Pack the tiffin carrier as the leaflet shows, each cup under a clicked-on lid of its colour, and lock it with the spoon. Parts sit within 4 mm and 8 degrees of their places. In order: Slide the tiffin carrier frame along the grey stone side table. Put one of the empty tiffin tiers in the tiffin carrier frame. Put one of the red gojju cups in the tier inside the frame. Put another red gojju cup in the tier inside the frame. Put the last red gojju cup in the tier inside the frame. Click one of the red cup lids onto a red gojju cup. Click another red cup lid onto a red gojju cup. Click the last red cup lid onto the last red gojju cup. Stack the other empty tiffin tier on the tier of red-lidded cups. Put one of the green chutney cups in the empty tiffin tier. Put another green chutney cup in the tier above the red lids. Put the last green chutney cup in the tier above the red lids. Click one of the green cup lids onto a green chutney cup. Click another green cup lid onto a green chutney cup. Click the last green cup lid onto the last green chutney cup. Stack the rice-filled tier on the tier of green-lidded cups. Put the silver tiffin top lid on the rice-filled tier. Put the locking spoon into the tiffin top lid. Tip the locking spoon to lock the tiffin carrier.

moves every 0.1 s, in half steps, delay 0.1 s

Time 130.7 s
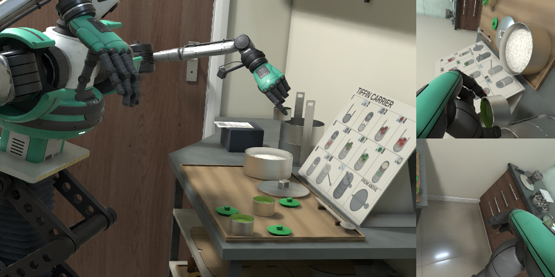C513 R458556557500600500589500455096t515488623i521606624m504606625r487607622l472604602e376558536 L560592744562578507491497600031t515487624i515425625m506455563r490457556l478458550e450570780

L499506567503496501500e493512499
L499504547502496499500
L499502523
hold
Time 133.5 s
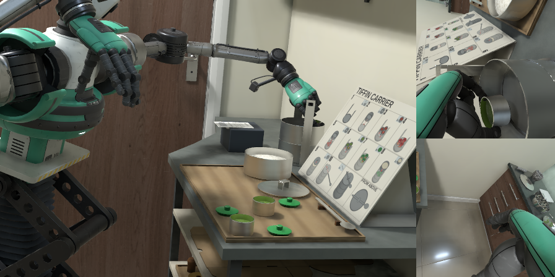C513 R458556557500600500589500455096t515488623i521606624m504606625r487607622l472604602e376559536 L586605763560579511488495599031t515487624i515425625m506455563r490457556l478458550e475557771

L498522501
L500522500
L500522500t500489499i502511499
L500514500t500496500i501504500
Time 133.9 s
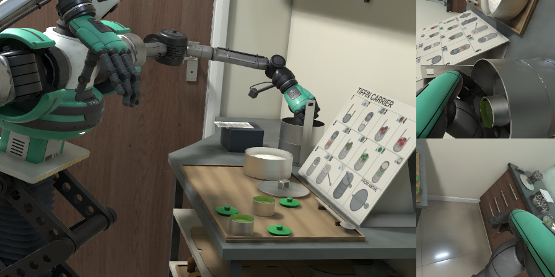C513 R458556557500600500589500455096t515488623i521606624m504606625r487607622l472604602e376559536 L586610763560579511488495599031t515487624i515425625m506455563r490457556l478458550e475558771

Lt500501500i500499500
Lt500501500
Lt500502500i499498500
Lt500502500i500498500
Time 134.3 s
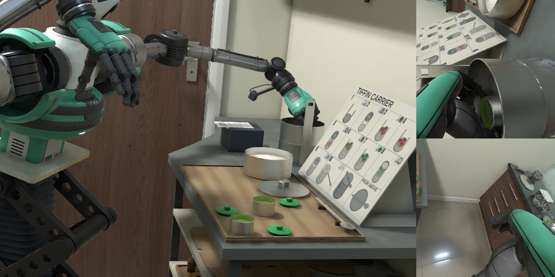C513 R458556557500600500589500455096t515488623i521606624m504606625r487607622l472604602e376559536 L586612763561579511488495599034t515489624i515423625m506455563r490457556l478458550e475558771

Lt500502500
Lt500501500i500497500m500500502r500501501l500501501
Lt500498500m500501506r500501502l501503503
Li500498500m500500506r500502506l500501504
Lm500500506r500501504l500501503
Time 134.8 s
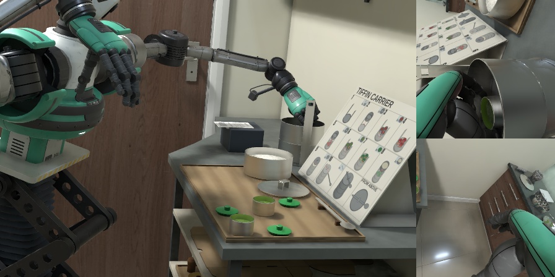C513 R458556557500600500589500455096t515488623i521606624m504606625r487607622l472604602e376559536 L586611763561579511488495599037t515489624i515420625m506456567r490458557l478460552e475558771

Lm500500505r500503504l501500506
Lm500501504r500502503
L500494500t500502500i500497500r500501503
L500474500m500500501r500500502
